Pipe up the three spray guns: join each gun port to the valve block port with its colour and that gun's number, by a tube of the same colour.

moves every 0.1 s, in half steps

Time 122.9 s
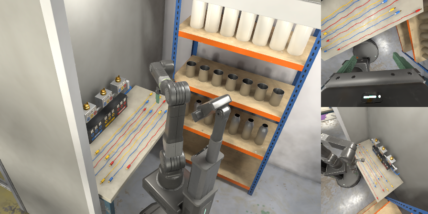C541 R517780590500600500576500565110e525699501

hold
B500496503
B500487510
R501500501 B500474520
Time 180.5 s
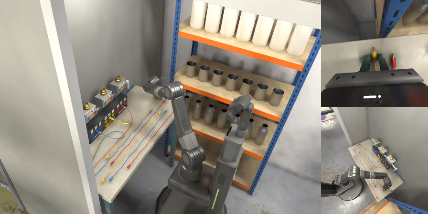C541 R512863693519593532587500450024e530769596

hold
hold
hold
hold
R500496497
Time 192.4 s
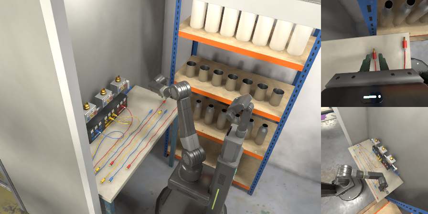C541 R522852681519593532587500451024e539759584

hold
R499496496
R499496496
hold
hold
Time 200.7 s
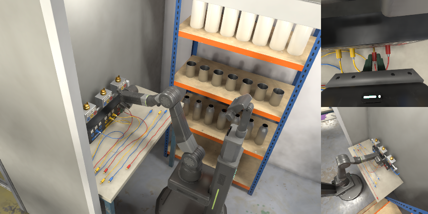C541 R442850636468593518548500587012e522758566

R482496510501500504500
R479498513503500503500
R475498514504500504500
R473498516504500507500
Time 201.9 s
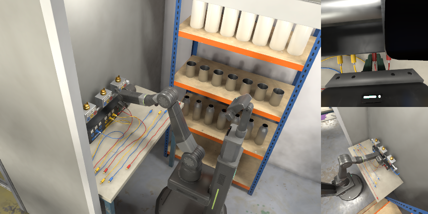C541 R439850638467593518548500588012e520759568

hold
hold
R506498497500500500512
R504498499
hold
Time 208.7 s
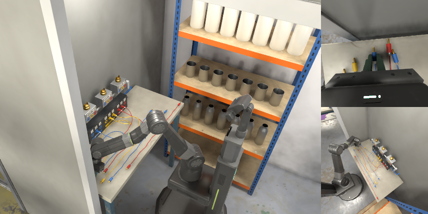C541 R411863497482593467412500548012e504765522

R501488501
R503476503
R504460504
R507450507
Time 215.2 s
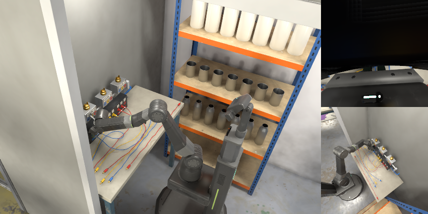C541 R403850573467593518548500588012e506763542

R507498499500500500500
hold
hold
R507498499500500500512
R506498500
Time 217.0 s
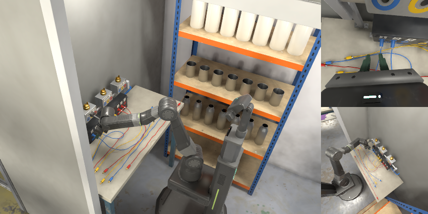C541 R412839561464593511528500596024e519755538

R521486439499462499500
R520492438500462500500
R518492436500462500500
R517494435500462500500
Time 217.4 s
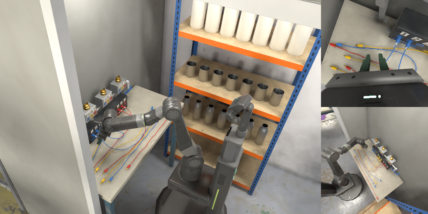C541 R416837549463593501503500600024e525753536

R517498438500464500500
R515500436499464501500
R515502436497462500500
R515502436499462499500
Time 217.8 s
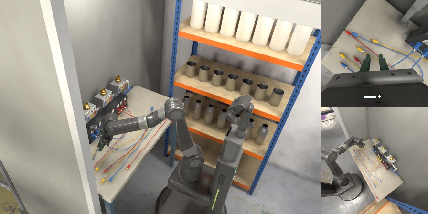C541 R419838533464593489471500596024e528752534

R515504436500462500500
R515506436500462500500
R515508439500464500500
R514510438500464500500
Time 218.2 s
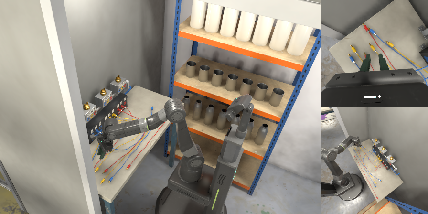C541 R422839519468593480446499584024e528752531

R515512439500462500500
R515516439499462499500
R515518439497462500500
R515522442499462501500
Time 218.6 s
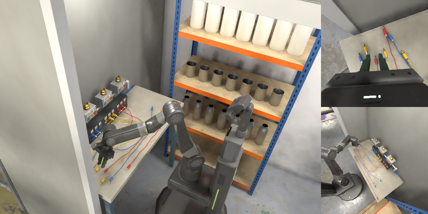C541 R425843505476593471424500565024e526753528

R514526446500464500500
R514532452500472500500
R513534462500480500500
R510524476
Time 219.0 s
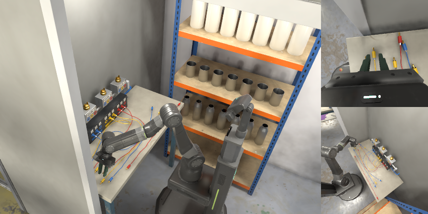C541 R428850496482593468413500549024e522755525

R504516490
R503508497
R503502500500498500500
hold
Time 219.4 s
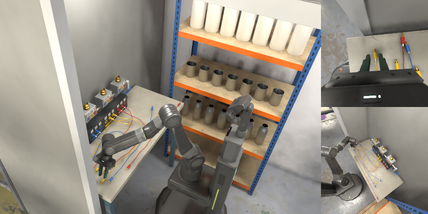C541 R428852495482593468412500548024e521755524

hold
R501508501
R501518501
R501532501
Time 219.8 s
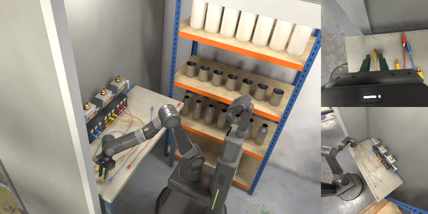C541 R428855495482593468412500548024e520756524

R503538503
R503538503
R501530501
R501516501
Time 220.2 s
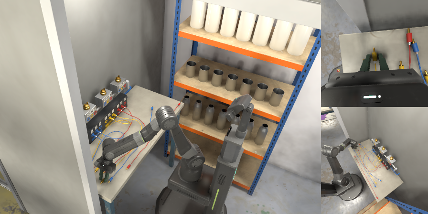C541 R428863495482593468412500548024e517758523

R501508501
hold
hold
R503498500499500501476
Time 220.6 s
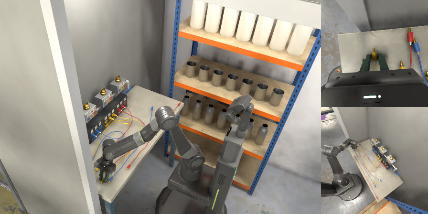C541 R428863495482593467413500548024e516758523

hold
hold
R501498501
hold
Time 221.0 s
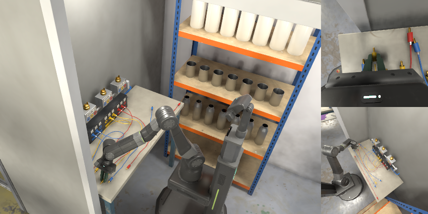C541 R428863495482593467413500548012e517758523

hold
R501496501
R501486501
R503474503
R506460506
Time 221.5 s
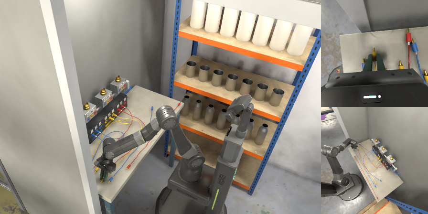C541 R428861495482593467412500548012e518757523

R506452508
R507456510
R507466510
R504480507
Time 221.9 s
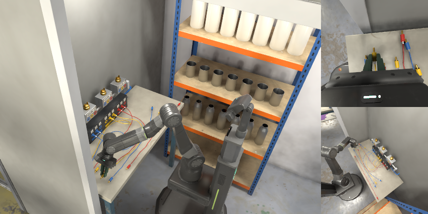C541 R429852497481593467413500548012e523755525

hold
hold
R503498500
hold
R504492510
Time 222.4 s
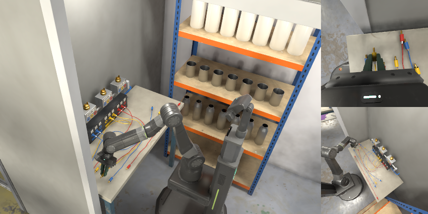C541 R429851497482593467412500548012e523754525

R504486524500502500500
R507478547500510500500
R510474564500520500500
R512474573500528500500
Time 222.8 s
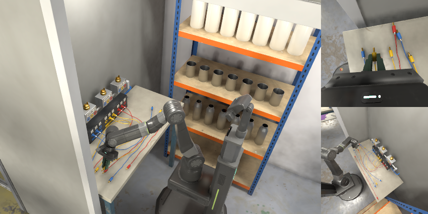C541 R430847506479593468416500555012e527753529

R512478573500534500500
R512482573501536499500
R510484575501536499500
R510486578500536500500
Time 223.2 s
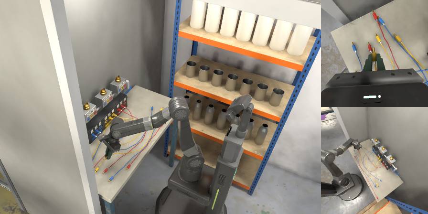C541 R432843525471593476436500577012e533750533

R510488578500536500500
R512490576500536500500
R512492576501536501500
R510494578503536500500
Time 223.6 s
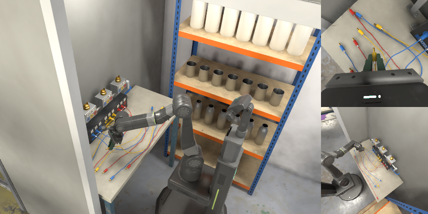C541 R434841541466593484459500591012e538749537

R510494578501534499500
R510496578500534500500
R510496578500536500500
R510498578500536500500
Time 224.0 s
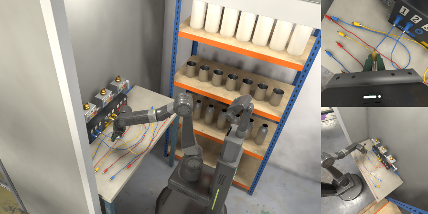C541 R436840558463593494485501599012e540748540

R507500578500536500500
R506502579503536500500
R505502578503536500500
R503504576500536500500
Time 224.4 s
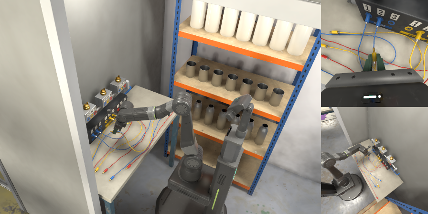C541 R437841576463593504512500599012e538749542

R499506578500536500500
R496510578500536500500
R490514575501534501500
R483518571501532501500
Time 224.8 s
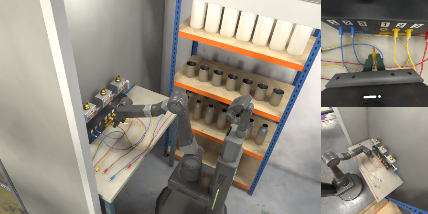C541 R435844592465593514538500593012e532751547

R473524564500528500500
R469526548501518499500
R470524530
R477516514501502501500
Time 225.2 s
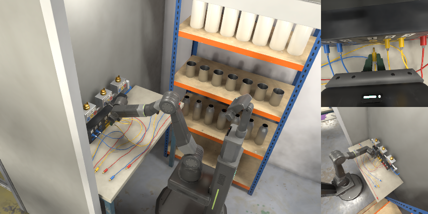C541 R428850601468593518548500588012e522755551

R487508507
R496502504
hold
hold
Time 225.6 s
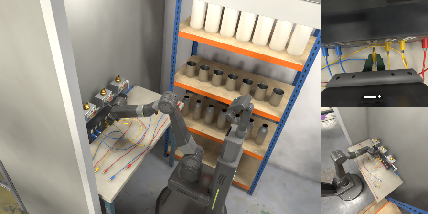C541 R427850602467593518548500588012e520756552

hold
R493498501
R486496506
R483498509
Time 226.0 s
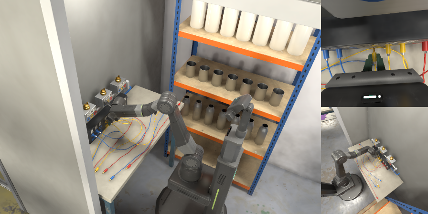C541 R425850603467593518548500588012e518757553

R483498511500500503500
R483498511
R480498511501500504500
R477498511503500506500
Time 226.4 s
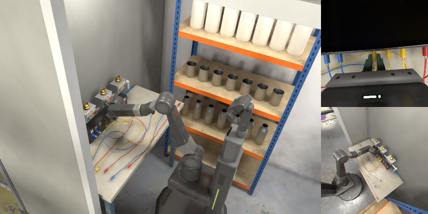C541 R422850605467593518548500588012e516758554

R475498514504500507500
R473498516
R477498511
R477498511
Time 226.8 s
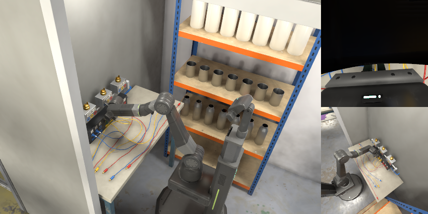C541 R421850605467593518548500588012e514759554

hold
hold
R492498506503500506500
R501498499501500501500
R506498497500500500500
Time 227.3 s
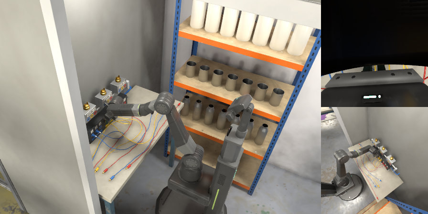C541 R421850605467593518548500588012e515759554

R507498496
hold
hold
R506498497500500500512
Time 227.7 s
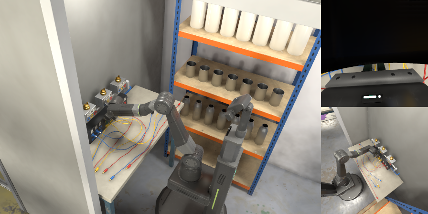C541 R421850605467593518548500588012e515759554

R504498499
hold
hold
hold
